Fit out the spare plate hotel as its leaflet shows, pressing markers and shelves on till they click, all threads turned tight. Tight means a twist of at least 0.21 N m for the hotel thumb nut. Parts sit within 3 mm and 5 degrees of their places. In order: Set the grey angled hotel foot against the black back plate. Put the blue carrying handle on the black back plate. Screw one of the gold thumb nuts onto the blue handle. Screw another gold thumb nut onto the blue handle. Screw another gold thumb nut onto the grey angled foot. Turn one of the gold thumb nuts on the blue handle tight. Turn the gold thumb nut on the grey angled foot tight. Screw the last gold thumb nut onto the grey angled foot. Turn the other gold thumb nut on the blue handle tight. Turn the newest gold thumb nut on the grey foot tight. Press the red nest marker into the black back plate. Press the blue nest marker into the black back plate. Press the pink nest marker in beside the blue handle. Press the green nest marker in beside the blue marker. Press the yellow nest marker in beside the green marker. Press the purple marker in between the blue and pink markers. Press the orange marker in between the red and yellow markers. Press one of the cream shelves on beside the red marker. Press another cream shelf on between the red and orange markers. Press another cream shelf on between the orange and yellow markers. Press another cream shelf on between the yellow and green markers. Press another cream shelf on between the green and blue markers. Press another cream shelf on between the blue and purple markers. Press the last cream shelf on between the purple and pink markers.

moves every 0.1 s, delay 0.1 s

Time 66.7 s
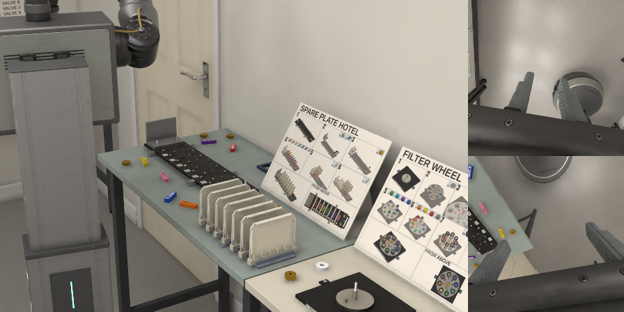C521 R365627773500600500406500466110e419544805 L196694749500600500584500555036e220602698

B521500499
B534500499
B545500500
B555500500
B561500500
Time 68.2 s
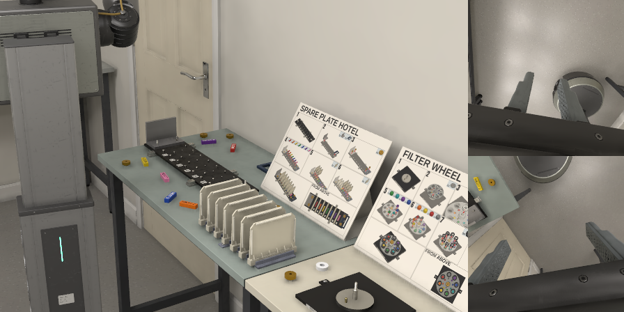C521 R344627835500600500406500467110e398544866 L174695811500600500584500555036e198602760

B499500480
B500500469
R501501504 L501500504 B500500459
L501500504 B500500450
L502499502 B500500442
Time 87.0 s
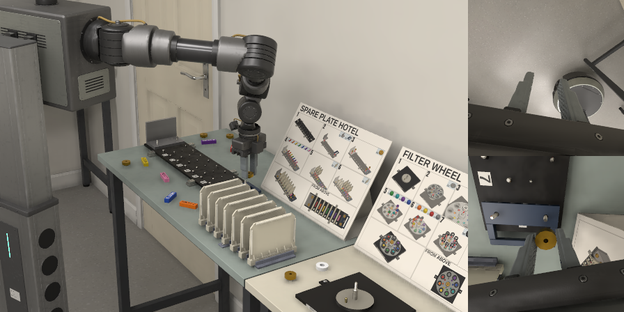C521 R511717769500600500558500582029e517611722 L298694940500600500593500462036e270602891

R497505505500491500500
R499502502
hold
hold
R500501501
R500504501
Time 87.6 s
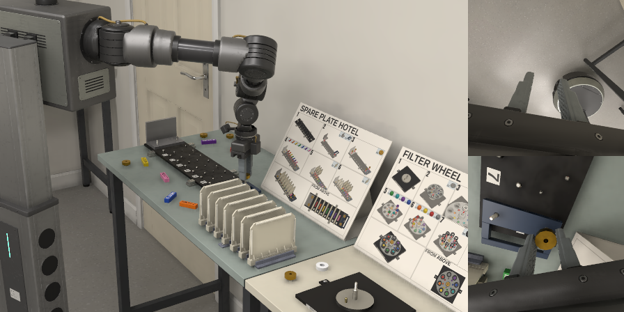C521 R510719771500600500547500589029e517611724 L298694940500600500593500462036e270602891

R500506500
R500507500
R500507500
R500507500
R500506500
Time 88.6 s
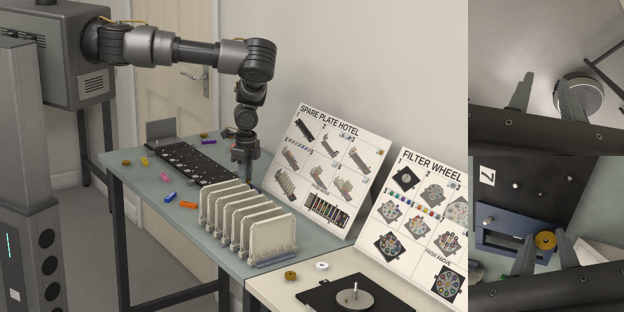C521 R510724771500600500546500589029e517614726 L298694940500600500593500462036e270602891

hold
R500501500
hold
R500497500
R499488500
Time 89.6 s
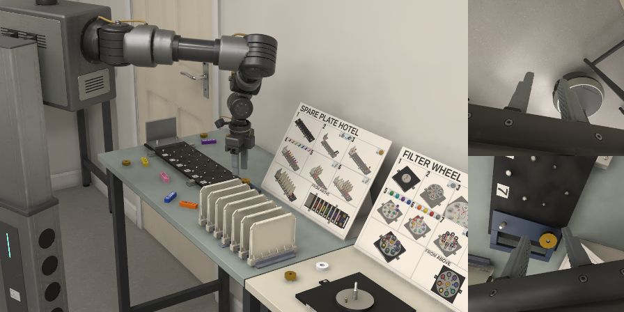C521 R501714776500600501546499589046e518610731 L298694940500600500593500462036e270602891

R444502531
R444504531
R444504531500501500500
R445504530
R444504531e477511568
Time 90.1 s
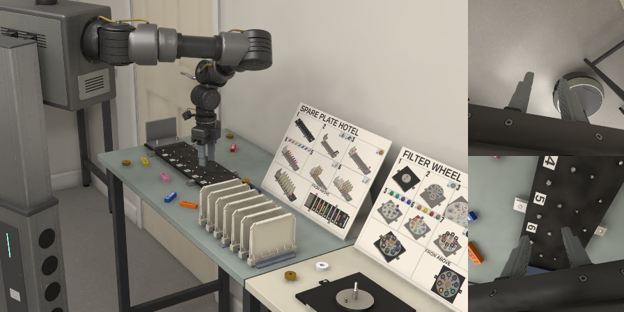C521 R473714792501600500547499588046e513615762 L298694940500600500593500462036e270602891

R443504531e471510568
R444504531e464510566
R444504531
R445504531
R445504530
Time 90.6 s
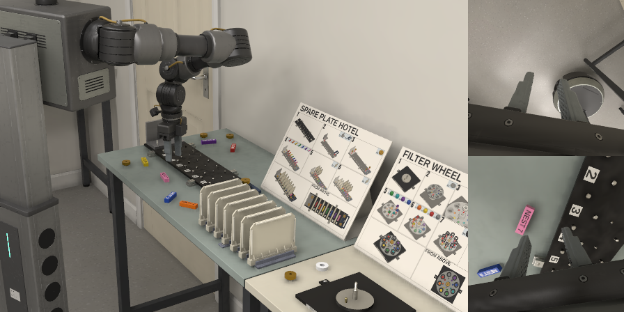C521 R445717807501600500547500588046e494621794 L298694940500600500593500462036e270602891

R444504530
R444504530
R446504530
R450504528500501501500e452504530
R459503523e459502523
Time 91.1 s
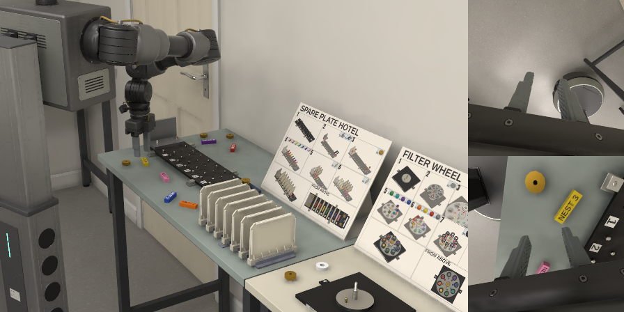C521 R417719822501600500547500588046e469625814 L298694940500600500593500462036e270602891

R470502516e470502515
R483501508e482502508
Re495501502
R501500500
hold
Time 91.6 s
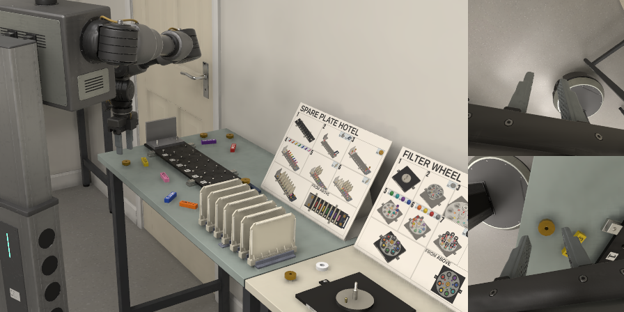C521 R406720827500600500548500588046e461626818 L298694940500600500593500462036e270602891

hold
hold
R501508499
R502517499
R502523499
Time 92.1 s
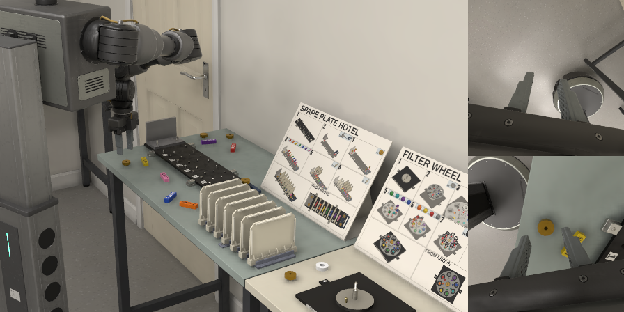C521 R407722827500600500548500588046e461628817 L298694940500600500593500462036e270602891

R501523500
R500519500
R499514500500499500460
R500508500500499499460
R500504499500500500460
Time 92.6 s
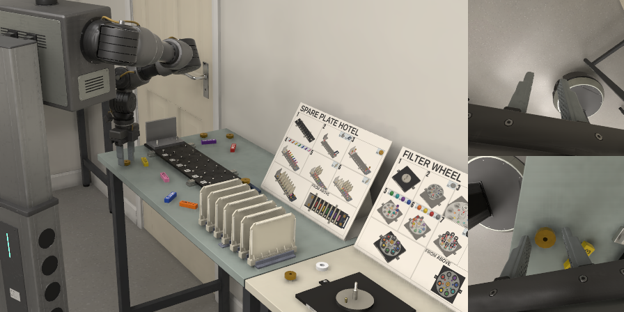C521 R407730828500600500547500588046e460633816 L298694940500600500593500462036e270602891

R500501500501500500468
hold
R500500500500500500500
hold
hold
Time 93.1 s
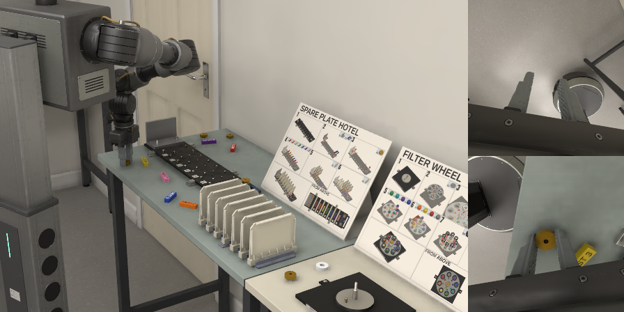C521 R407731827500600500547500588027e459634816 L298694940500600500593500462036e270602891

hold
hold
R504490497
R510480492
R524477481
R537481471500499500500
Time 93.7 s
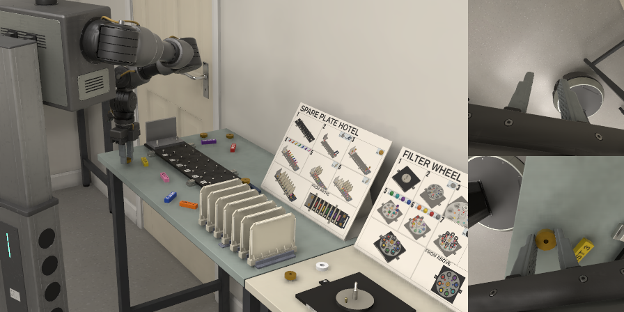C521 R408728826500600500547500588027e462632815 L298694940500600500593500462036e270602891

R547487463500498500500
R551492460
R552494459499498500500
R551494460499498500500
R550494460499498500500
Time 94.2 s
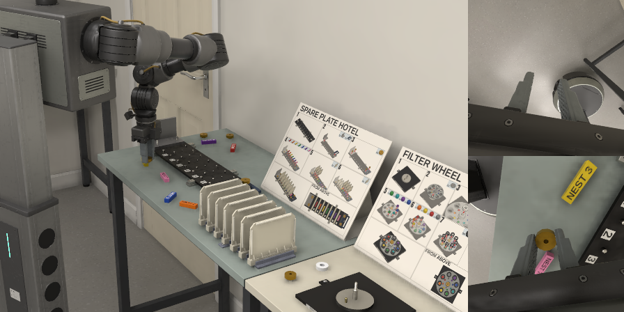C521 R433721807500600501544500590027e490625797 L298694940500600500593500462036e270602891

R550495459499498500500e545489445
R551494459500497500500e542487438
R551494459500497500500e539485432
R551494459
R551495460500498500500
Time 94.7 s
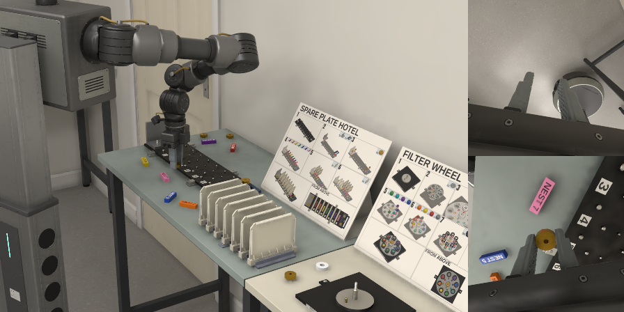C521 R459718787500600500540500591027e511619765 L298694940500600500593500462036e270602891

R551494460500498500500
R551495459500498499500
R549496461500498499500
R545499464e498494429
R534505473499499500500e495501451
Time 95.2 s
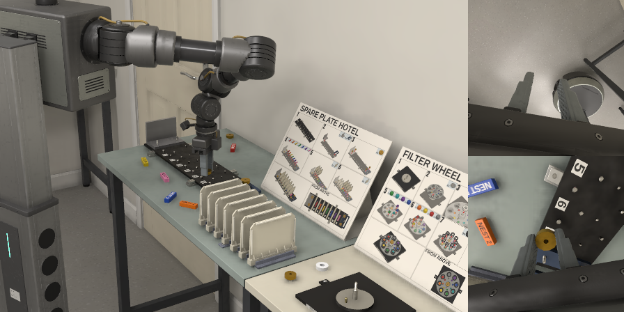C521 R484716768500600501537499593027e517613724 L298694940500600500593500462036e270602891

R521510483e496505472
R510510493e499503489
R505506497
R502502499
hold
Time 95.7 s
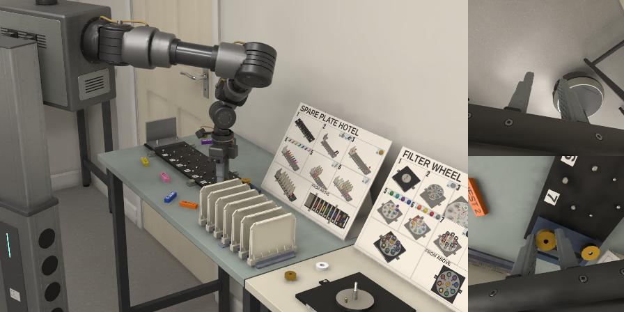C521 R493719761500600500537500593027e516615717 L298694940500600500593500462036e270602891

hold
hold
R500502500
R500504499501499500500
R500506499
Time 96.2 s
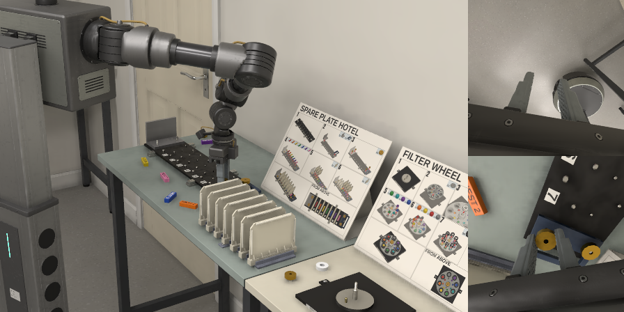C521 R493720761500600500537500593027e516615717 L298694940500600500593500462036e270602891

R500507498
R500507500
R500507500
R500506500
R500504500
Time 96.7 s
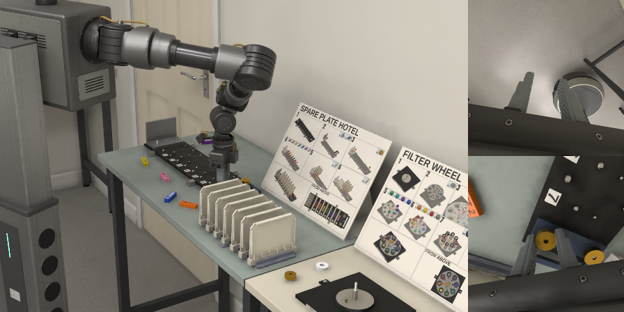C521 R493723761500600501536499593027e516617717 L298694940500600500593500462036e270602891

hold
hold
R500501500500500501519
hold
hold
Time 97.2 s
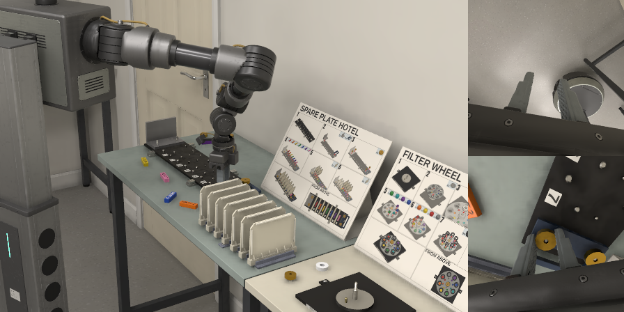C521 R493724761500600500536500593027e516617717 L298694940500600500593500462036e270602891

hold
hold
hold
R500494500500501500500 L500500493500500500504
R501484500 L500500481
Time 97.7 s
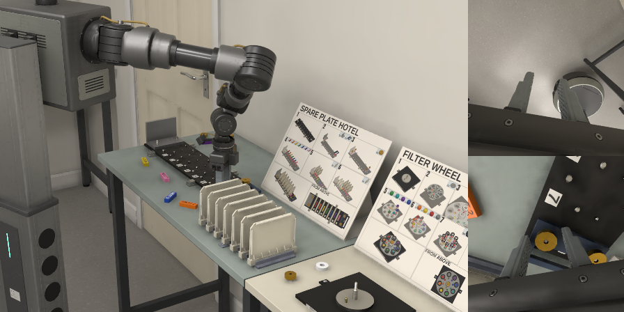C521 R493724761499600500536500593046e516617717 L298694939500600500593500462036e269602891

R504472500500512499494 L501500466
R508462499500529499500 L501500451
R511459500500544500500 L502500441
R512461499500551501500e498479487 L502500435
R513463500499553500500e499482490 L502500435
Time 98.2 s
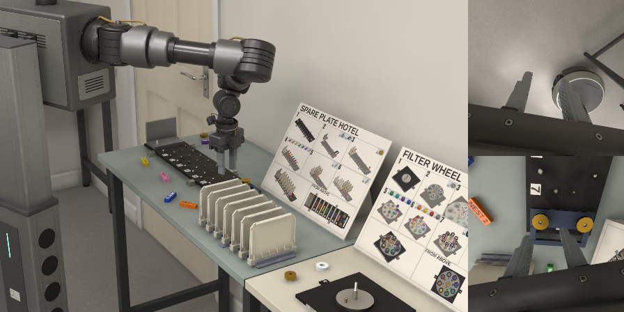C521 R497706761500600501578499562040e515609710 L299694915500600501593500462040e255604880

R514463500499553500500e498485489 L502500437
R514465500499548500500 L502501445
R513469500500538500500 L502501455
R509479500500524500500 L501501471
R504490501500511500500 L500500486
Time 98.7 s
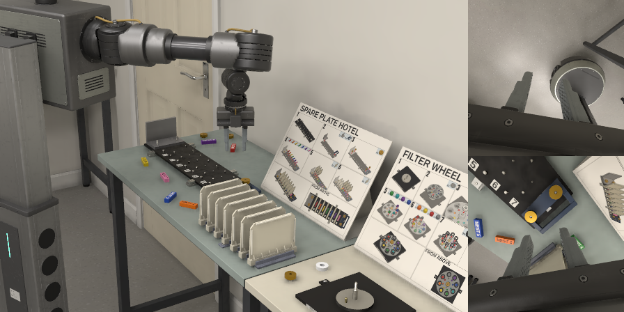C521 R503691761500600501600500498040e514603706 L300695891500600501593500462040e247606873

R501498501 L500500497
hold
hold
B500500499
B501500492
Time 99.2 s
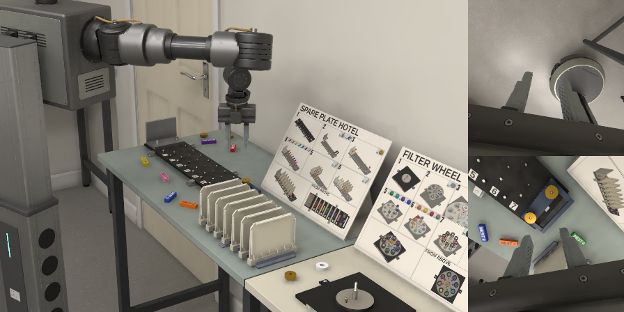C521 R503690761500600500600500492040e514603705 L300695890500600500593500462040e247606872

B504500479
R501500499500501500500 B507500464
L503500501 B510500450
B512499440
R501501499 B514499431
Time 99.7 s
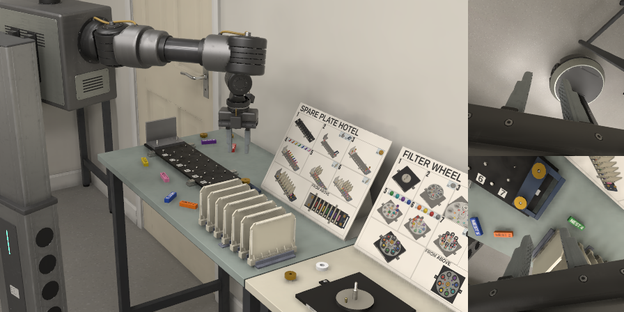C521 R505689747500600500598500480040e510603693 L318695898500600500588500452040e259606884

L501500500 B514499426
B515499425
B514499426
B514499430
B512499437
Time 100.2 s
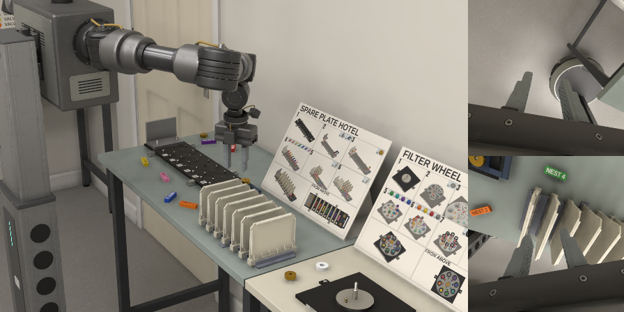C521 R502690714500600500589500455040e493603661 L362695910500600500572500430040e301606912

B510499449
B508500461
L498499500 B505500476
R499499501 L497500500
R500499502 L497500500
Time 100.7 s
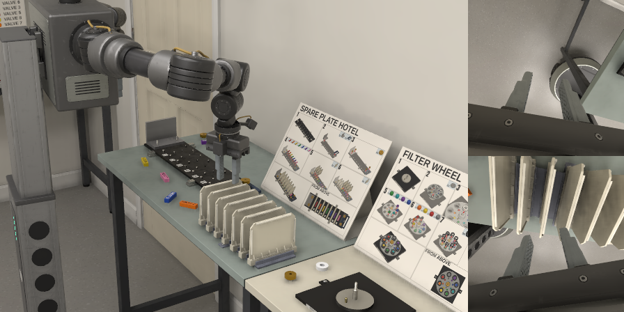C521 R497690697500600500582500442040e477603643 L388695911500600500561500421040e333606923

hold
hold
hold
L503500499500499500506
L512503498500496500500
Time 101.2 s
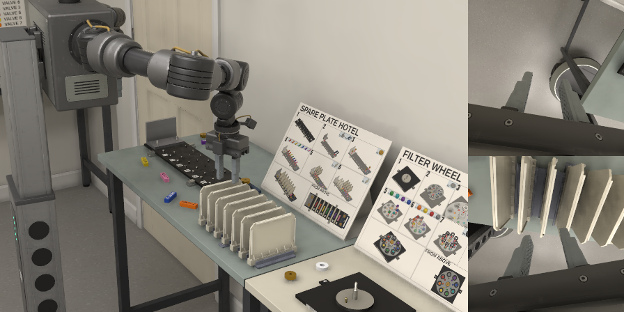C521 R497690697500600500582500442040e478603644 L387695911500600500561500421040e332606923

L524507496500492500500
L539512494500485500500
L551515492500478500500
L559517491500472500500
L562517490500469500500
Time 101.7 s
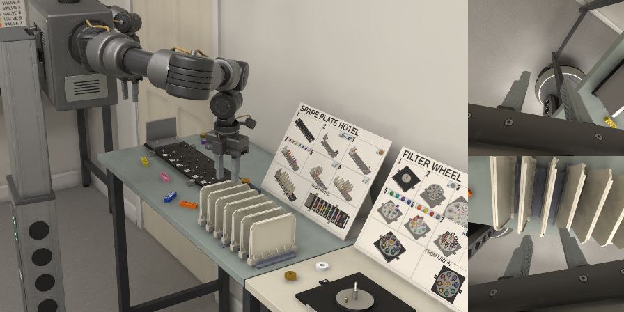C521 R497690698500600500582500442040e478603644 L407701908500600500582500442046e356605927

L563518489500466500500e572505496
L562517489500464500500e568507491
L562517490501463499500e563509487
L562518490501464499500
L562518490501465499500
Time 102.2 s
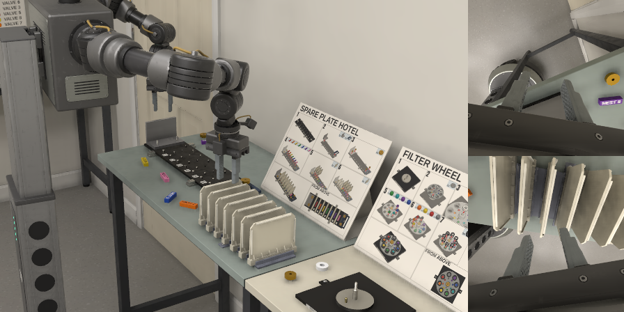C521 R497690698500600500582500442040e478603644 L438710903500600500600500500046e390610923

L561518490500466500500
L560517490500469500500
L556515491500474499500
L547513492501481499500
L534510495501487499500
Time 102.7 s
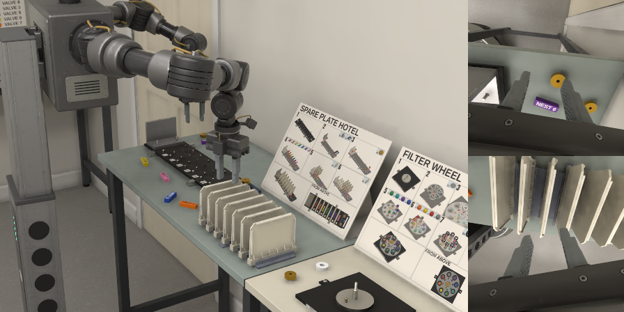C521 R498690697500600500582500442040e478603644 L465718899499600499589501545046e412617912

L519505498500493499500
hold
hold
hold
hold
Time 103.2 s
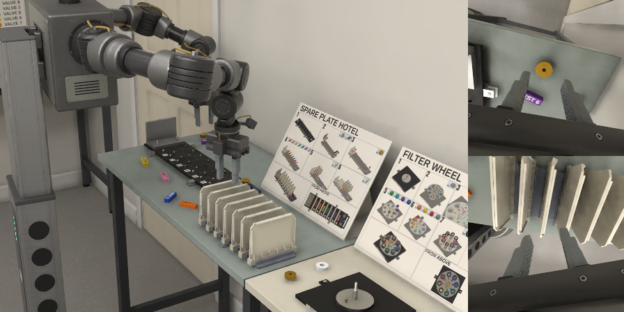C521 R497690698500600500582500442040e478603644 L472720898500600499585500553046e419621906

L498508500
L496517500501500500500
L496523500
L498523500
L500519501
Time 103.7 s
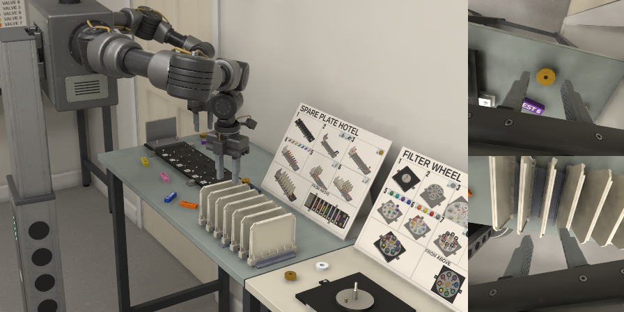C521 R497690698500600500582500442040e478603644 L471727898500600500585500553046e419625904

L500515500500501500460e505506494
L500508500500500500460e502502497
L499503500500500500460
L499501500500500500466
hold
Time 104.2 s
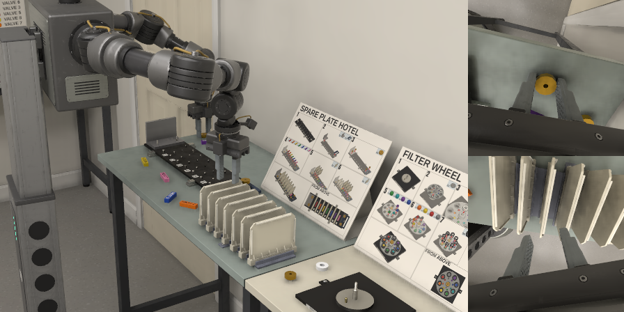C521 R497690697500600500582500442040e478603644 L471731898500600500585500552029e420627903

hold
hold
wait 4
L500487500
L499472499
L497454497500498500500
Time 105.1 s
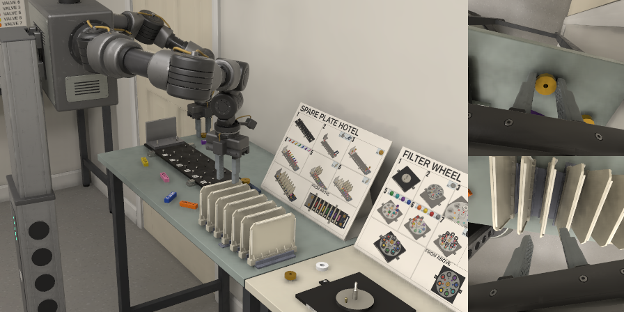C521 R497690697500600500582500442040e478603644 L470730898500600500585500552029e420627903

L491446491500495500500
L479445482500487500500e483468519
L468452472500480500500e480469518
L458464464500474501500e481472515
Re499502500 L453474459499471501500e486475510
